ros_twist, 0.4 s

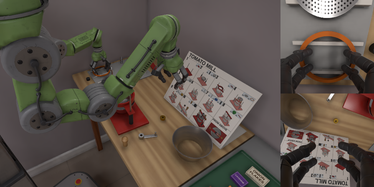R 523 -299 303, 31 0 -95, 0 100 0, 44, tips 19 -30 147, 18 30 146, -18 30 147, -18 -30 147. L 604 322 25, 1 0 -100, -96 27 -1, 60, tips 18 39 147, 18 -37 147, -18 -38 147, -18 38 147. Base. Camera -39 -653 794, 55 52 -65, 69 -73 0

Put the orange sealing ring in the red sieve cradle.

right_twist: {linear: {x: 0.001, y: 0.000, z: 0.000}, angular: {x: 0.00, y: 0.00, z: 0.00}}
right_gripper: {position: 0.044}
right_thumb: {thumb_x: 0.000, thumb_y: 0.000, thumb_z: 0.000}
right_index: {index_x: 0.000, index_y: 0.000, index_z: 0.000}
right_middle: {middle_x: 0.000, middle_y: 0.000, middle_z: 0.000}
right_ring: {ring_x: 0.000, ring_y: 0.000, ring_z: 0.000}
left_twist: {linear: {x: 0.003, y: -0.053, z: 0.079}, angular: {x: 0.02, y: 0.00, z: -0.06}}
left_gripper: {position: 0.126}
left_thumb: {thumb_x: 0.002, thumb_y: 0.014, thumb_z: -0.005}
left_index: {index_x: 0.000, index_y: -0.021, index_z: -0.012}
left_middle: {middle_x: 0.000, middle_y: -0.015, middle_z: -0.009}
left_ring: {ring_x: 0.000, ring_y: 0.021, ring_z: -0.011}
cmd_vel: {linear: {x: 0.000, y: 0.000}, angular: {z: 0.000}}
